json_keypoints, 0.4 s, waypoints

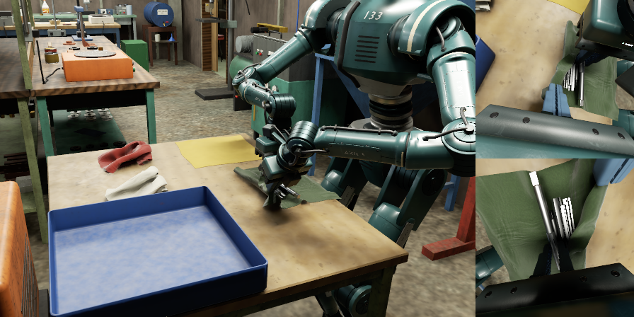R 343 2 29, 0 -8 -100, 99 10 -1, 15. L 404 104 60, -1 -62 -79, -100 -5 5, 1. Base. Camera 873 958 518, -37 -85 -37, -92 40 2
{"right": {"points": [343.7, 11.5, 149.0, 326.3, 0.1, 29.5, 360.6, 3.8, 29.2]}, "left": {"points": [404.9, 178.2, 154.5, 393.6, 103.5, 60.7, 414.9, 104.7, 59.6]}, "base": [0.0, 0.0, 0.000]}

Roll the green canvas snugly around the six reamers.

{"right": {"points": [344.1, 3.7, 150.2, 333.9, -6.8, 30.7, 353.8, -4.7, 30.4]}, "left": {"points": [404.9, 178.3, 154.7, 394.2, 103.7, 60.8, 414.2, 104.8, 59.8]}, "base": [-0.2, 0.1, 0.000]}
